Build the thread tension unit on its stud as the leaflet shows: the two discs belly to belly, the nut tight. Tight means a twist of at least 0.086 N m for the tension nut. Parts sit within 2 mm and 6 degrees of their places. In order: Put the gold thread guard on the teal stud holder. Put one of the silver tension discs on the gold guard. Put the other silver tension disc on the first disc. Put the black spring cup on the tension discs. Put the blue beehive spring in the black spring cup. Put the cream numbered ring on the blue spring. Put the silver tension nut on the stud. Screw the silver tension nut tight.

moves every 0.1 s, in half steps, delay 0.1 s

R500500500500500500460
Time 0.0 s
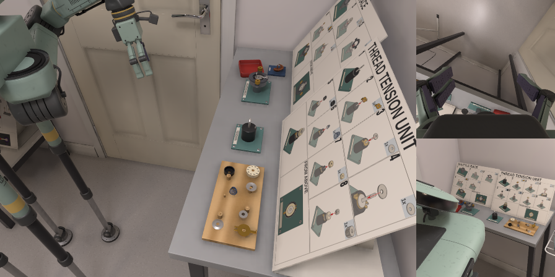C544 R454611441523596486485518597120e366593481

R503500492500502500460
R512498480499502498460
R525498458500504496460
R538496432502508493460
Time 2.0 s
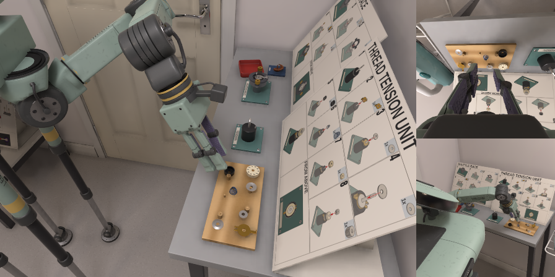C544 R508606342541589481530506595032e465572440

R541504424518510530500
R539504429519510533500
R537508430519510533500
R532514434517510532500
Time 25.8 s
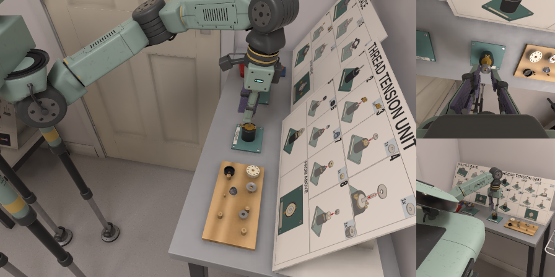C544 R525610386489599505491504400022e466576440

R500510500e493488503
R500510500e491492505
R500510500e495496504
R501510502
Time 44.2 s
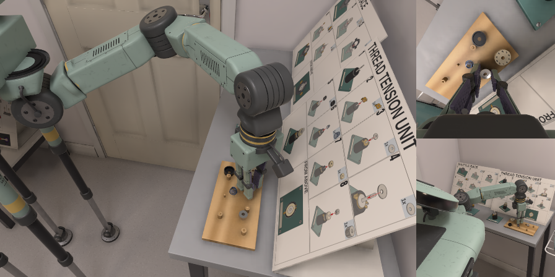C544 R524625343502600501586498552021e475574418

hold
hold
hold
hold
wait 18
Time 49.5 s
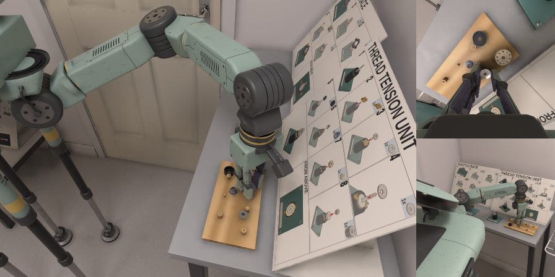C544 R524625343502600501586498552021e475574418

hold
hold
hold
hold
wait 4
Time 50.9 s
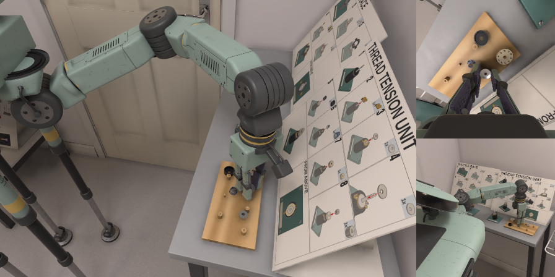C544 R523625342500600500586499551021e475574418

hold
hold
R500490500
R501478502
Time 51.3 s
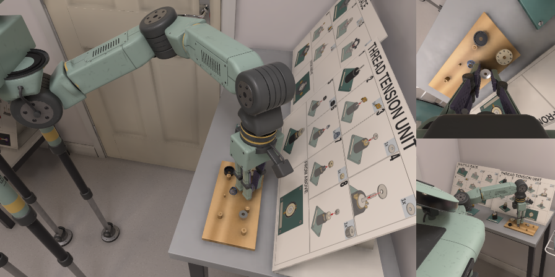C544 R523624342500600500586500551021e475574418

R500458506500496500500
R502442516500492500500
R502442540500484500500
R505452562500472500500
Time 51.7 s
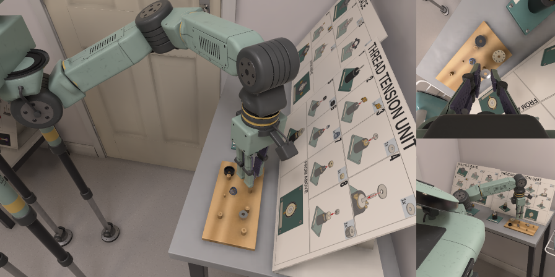C544 R524614345500600500584500555021e474570418

R509472589500460500500
R511488605500454500500
R510498614501450502500
R508500610501452502500
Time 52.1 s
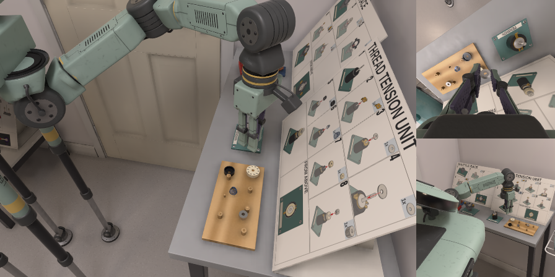C544 R525609366501600500563500578021e467566430

R509502595500458500500
R508504576500466500500
R503508546503480501500
R502512521503490501500
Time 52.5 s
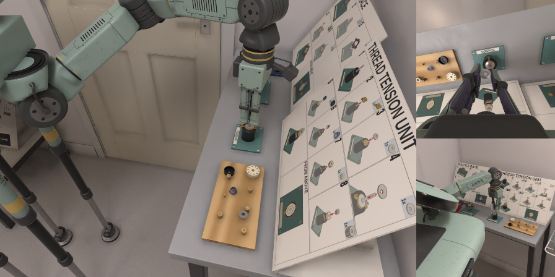C544 R527610385500600499538501593021e460565442

R501508508
hold
hold
hold
R500502500
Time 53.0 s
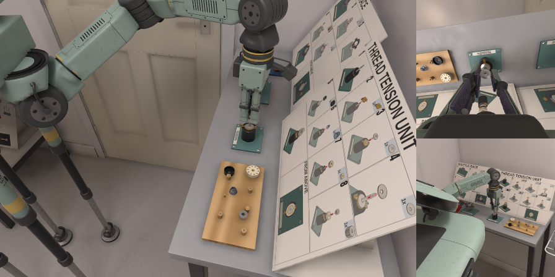C544 R527611386500600500535500594021e459566443

R500506500
R500510500
R502510499
R500510500
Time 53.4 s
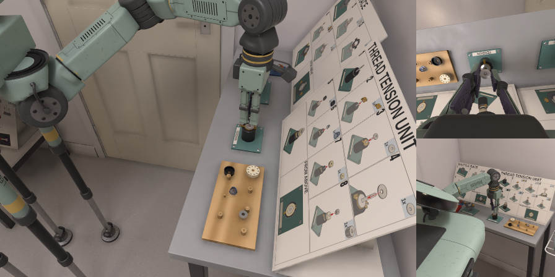C544 R527612386500600500535500594021e459566444

R500510500
R500508500
R500508500
R500508500
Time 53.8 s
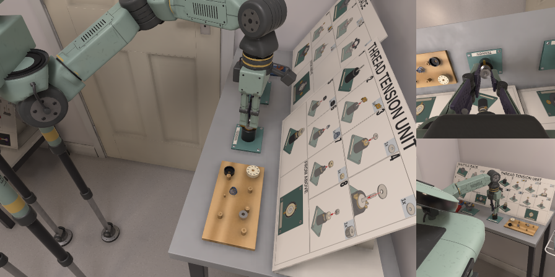C544 R527614386500600500535500594021e459567444

hold
hold
hold
R500506500
R500512500
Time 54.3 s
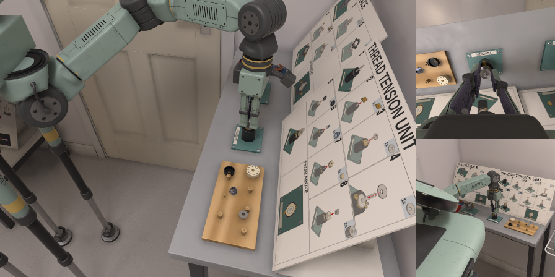C544 R527615386500600500535500594021e459567444

R500516500
R500514500
R500508500
hold
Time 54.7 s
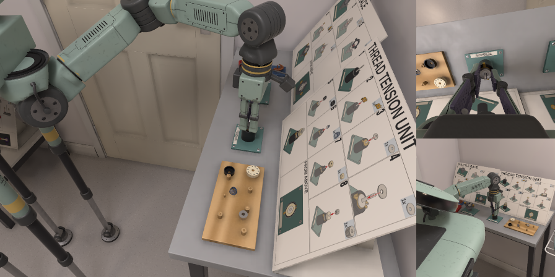C544 R527618386500600500535500594021e460569445

hold
R500500500500500500510
R500500500500500500508
hold
hold
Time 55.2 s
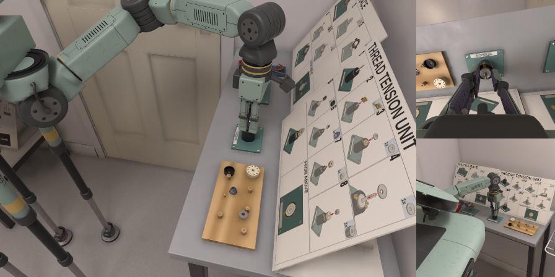C544 R527618386500600500535500594029e460569445

hold
hold
R500490500
R500476500
R499460498
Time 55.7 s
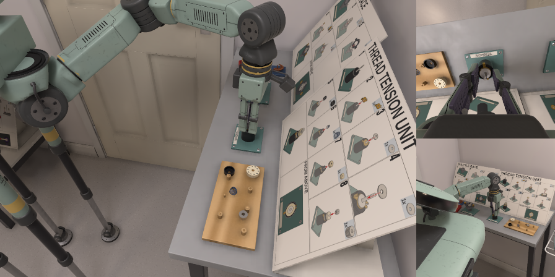C544 R527618386500600500535500594029e460568445

R499452498500502500507
R498460494500506500500
R495478487500514500500
R488492475500528500500
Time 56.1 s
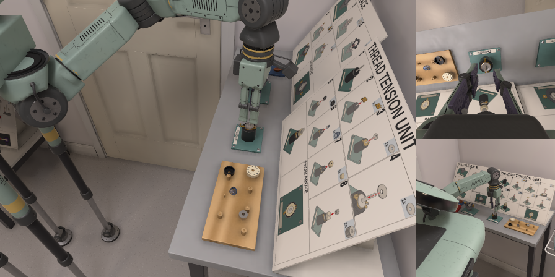C544 R527609386500600500537500593035e459565443

R480500460500544500500
R475504447500558500500
R472506438500568500500
R471504436500572500500
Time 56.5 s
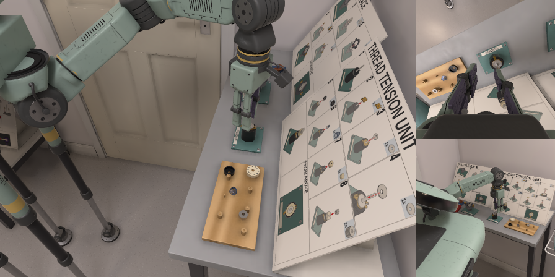C544 R523608378500600500564500576036e461566441

R471506436500572500500
R471512436500570500500
R473522442500564500500
R478536455498550501500
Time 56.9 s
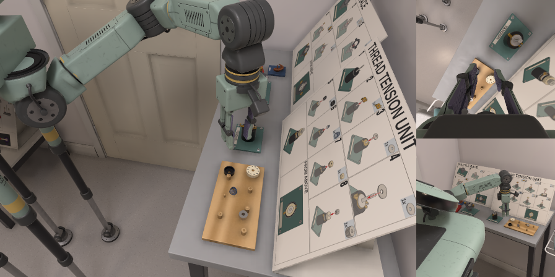C544 R517610363501600500595499532036e466569435

R485546467498536501500
R491540482500520500500
R497526493500508500500
R499512498
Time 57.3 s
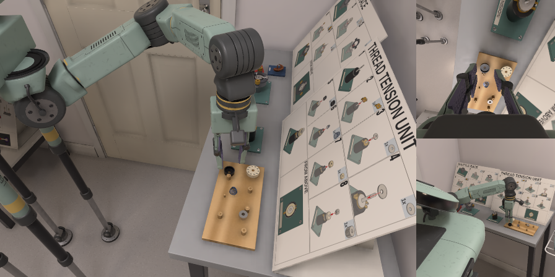C544 R513619356501600500600499503036e470575433

R500504500
R500500500500500500500
hold
R500500500500500500497
R500506500
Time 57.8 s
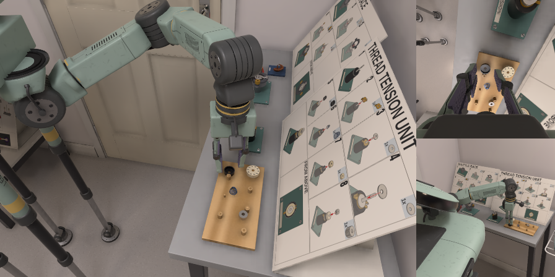C544 R513620356500600500600500502036e470575433

R500512500
R501522502
R501528502
R500524500
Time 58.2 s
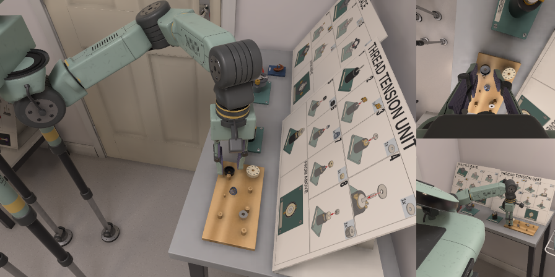C544 R513622356500600500600500502033e470576434

R500516500
hold
hold
hold
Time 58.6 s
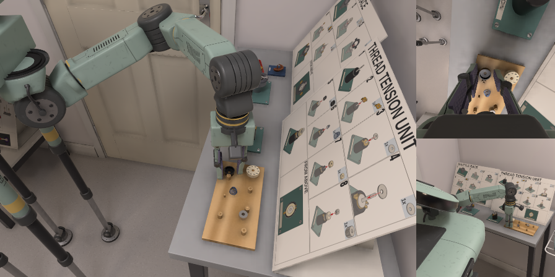C544 R513626356500600500600500502033e470578434

R500500500500500500485
hold
hold
hold
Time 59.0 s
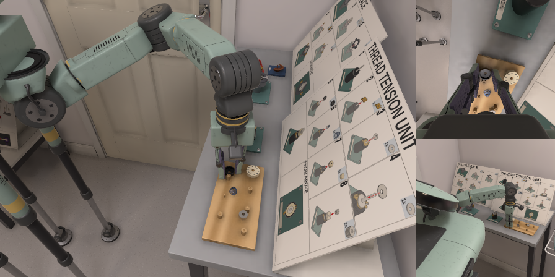C544 R513626356500600500600500502024e470578434

hold
hold
R500500500500500500494
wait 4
R500488500
R500472500
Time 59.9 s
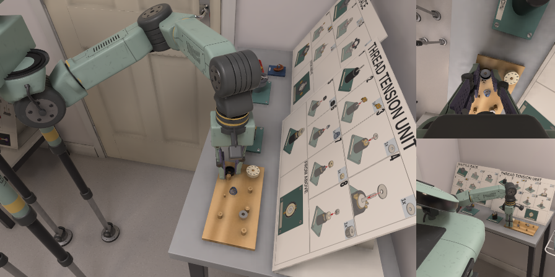C544 R513626356500600500600500502023e470577434

R501450502
R504432509
R514430531
R526444556
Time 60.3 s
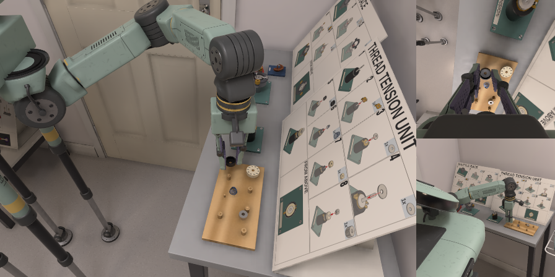C544 R514616357501600500600499502023e469573433

R539466584
R548484602
R546498598
R537504580
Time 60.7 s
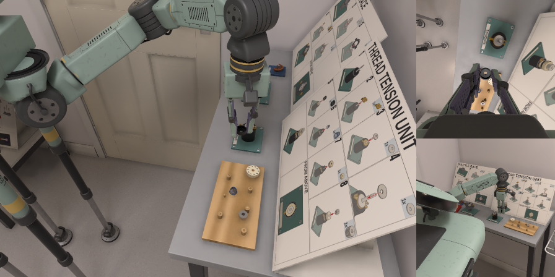C544 R521607374500600499600500502023e465572440

R524510551
R513512527
R504508511
hold
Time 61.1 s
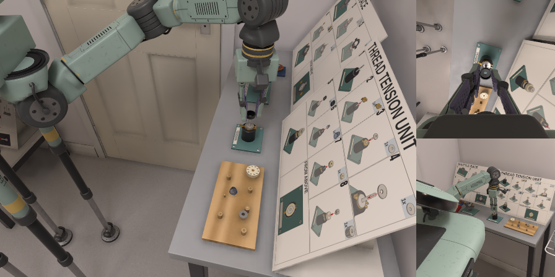C544 R527609386500600500600500502023e463574444

hold
R500502500
R502504499
R501508497
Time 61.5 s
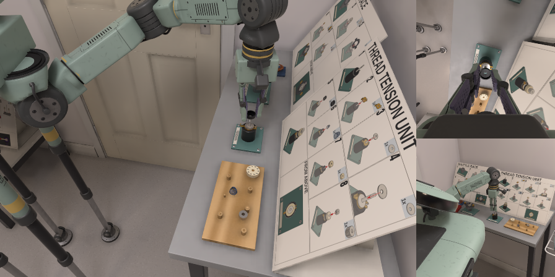C544 R527609387500600500600500502023e463574445

R499508498
R500510500
R501510502
R500510500
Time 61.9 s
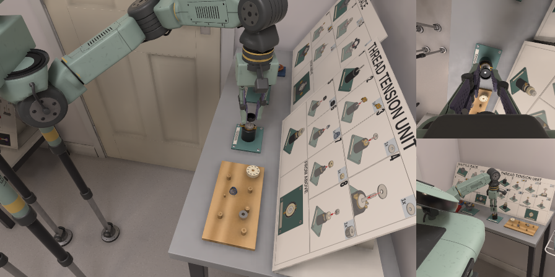C544 R527611386500600500600500502023e463575445

R500510500
R500508500
hold
hold
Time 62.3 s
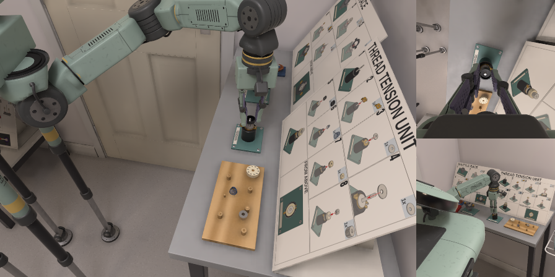C544 R527613386500600500600500502023e463576445

hold
R500506500
R500512500
R500518500
R500516500
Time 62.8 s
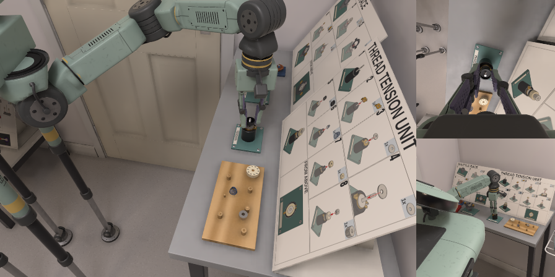C544 R527615386500600500600500502023e463576446

hold
hold
hold
R500500500500500500510
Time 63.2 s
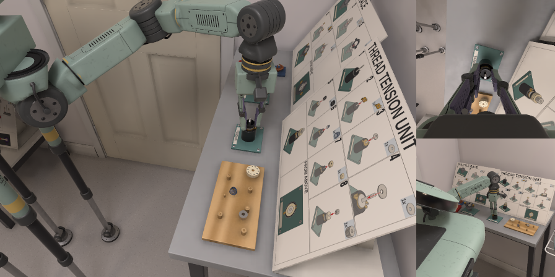C544 R527617386500600500600500502023e463577446

R500500500500500500508
hold
hold
hold
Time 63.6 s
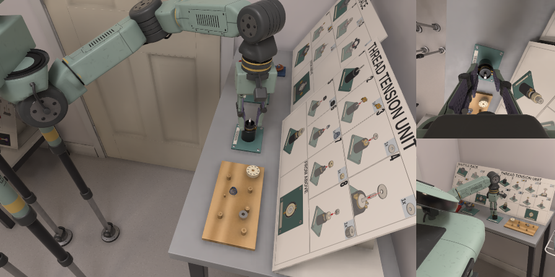C544 R527617386500600500600500502031e463577446

hold
R500490500
R499478498
R499464498
R499458498500502500496
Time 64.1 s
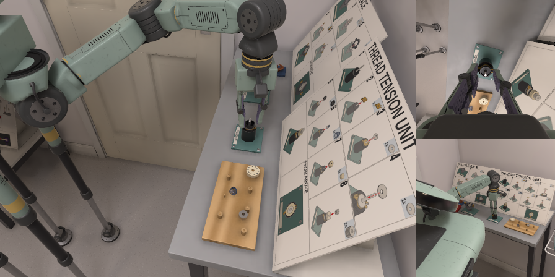C544 R527613386500600500600500502031e463576446

R496468484500510500500
R491486465500520500500
R483498440500536500500
R475502419500550500500
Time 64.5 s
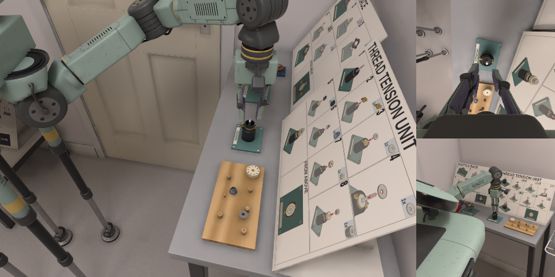C544 R525608379500600500599500487027e465573441

R469504398500562500500
R468506390500568500500
R468514390500568500500
R472524399500562500500
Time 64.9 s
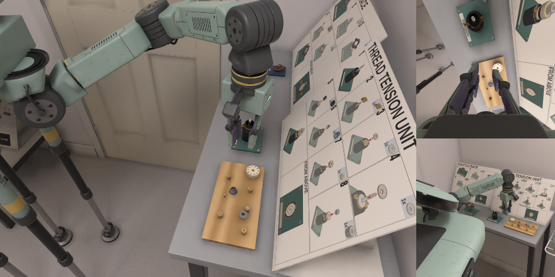C544 R519609359500600500584500446027e470574432

R478538421500550500500
R482546443500536500500
R490540469498520501500
R498526488
